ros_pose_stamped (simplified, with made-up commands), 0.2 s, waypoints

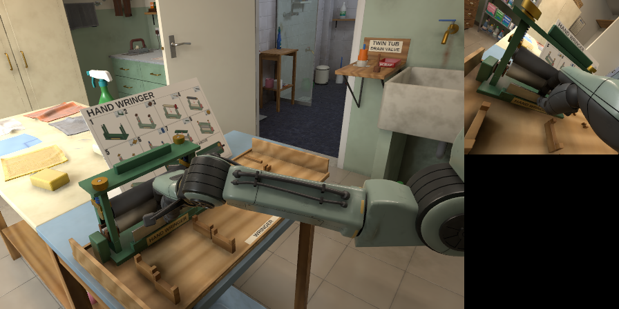R 582 -368 839, 9 -26 -96, 32 -91 28, 0, tips 23 65 143, 29 81 154, 7 49 78, -13 45 71. Base. Camera 541 222 1282, -16 -88 -45, -98 20 -4
pose: {position: {x: 0.5815, y: -0.3675, z: 0.8390}, orientation: {x: 0.976, y: 0.167, z: 0.023, w: 0.139}}
gripper: {position: 0.0000}
thumb: {thumb_x: 0.0234, thumb_y: 0.0647, thumb_z: 0.1435}
index: {index_x: 0.0286, index_y: 0.0814, index_z: 0.1537}
middle: {middle_x: 0.0065, middle_y: 0.0486, middle_z: 0.0779}
ring: {ring_x: -0.0132, ring_y: 0.0453, ring_z: 0.0711}
base: {forward: 0.0000, left: 0.0000, turn_left: 0.000}

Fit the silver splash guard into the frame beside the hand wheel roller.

pose: {position: {x: 0.5816, y: -0.3676, z: 0.8398}, orientation: {x: 0.975, y: 0.167, z: 0.022, w: 0.144}}
thumb: {thumb_x: 0.0214, thumb_y: 0.0587, thumb_z: 0.1455}
index: {index_x: 0.0266, index_y: 0.0894, index_z: 0.1527}
middle: {middle_x: 0.0065, middle_y: 0.0483, middle_z: 0.0776}
ring: {ring_x: -0.0133, ring_y: 0.0452, ring_z: 0.0711}
